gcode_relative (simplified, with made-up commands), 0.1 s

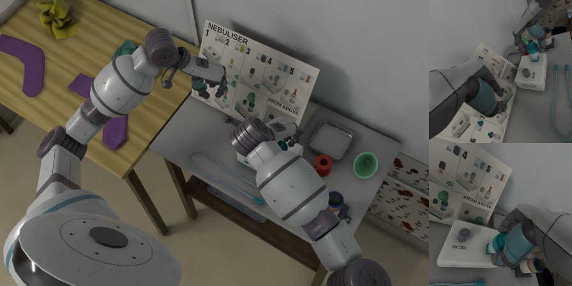R 671 157 948, 0 -2 -100, 100 -8 0, 59, tips 21 18 153, 30 97 155, 6 97 155. L 636 411 1008, 0 -1 -100, -82 57 0, 5, tips 21 -40 153, 24 -76 155, 9 -54 93. Base. Camera 170 -289 2220, 26 41 -88, 74 -66 -9

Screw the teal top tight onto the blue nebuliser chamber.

T1 G91 G1 X-0.9 Y-0.4 Z0.0 A0.0 B0.2 C10.8 S59.3
T2 G91 G1 X0.0 Y0.0 Z0.0 A0.0 B0.0 C0.0 S4.8
